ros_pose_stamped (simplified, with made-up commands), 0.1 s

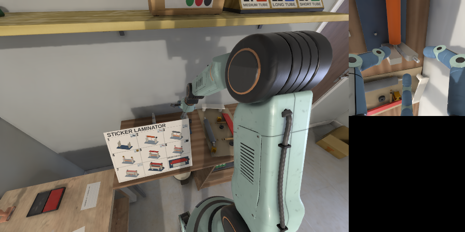R 562 -20 183, 43 2 -90, 75 -56 34, 61, tips 0 -38 146, 34 20 146, -33 19 146. Base. Camera 46 188 715, 67 -19 -72, -27 -96 0
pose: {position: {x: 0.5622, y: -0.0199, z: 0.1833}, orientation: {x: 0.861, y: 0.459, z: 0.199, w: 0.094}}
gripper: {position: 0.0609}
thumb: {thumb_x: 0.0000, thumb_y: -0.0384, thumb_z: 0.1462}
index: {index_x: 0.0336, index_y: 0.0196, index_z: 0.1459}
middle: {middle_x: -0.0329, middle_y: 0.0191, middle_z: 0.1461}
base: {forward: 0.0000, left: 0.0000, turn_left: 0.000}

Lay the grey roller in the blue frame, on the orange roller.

pose: {position: {x: 0.5312, y: -0.0683, z: 0.1743}, orientation: {x: 0.926, y: 0.307, z: 0.198, w: 0.094}}
gripper: {position: 0.0465}
thumb: {thumb_x: 0.0000, thumb_y: -0.0294, thumb_z: 0.1442}
index: {index_x: 0.0236, index_y: 0.0136, index_z: 0.1439}
middle: {middle_x: -0.0229, middle_y: 0.0131, middle_z: 0.1441}
base: {forward: -0.0001, left: -0.0001, turn_left: 0.000}
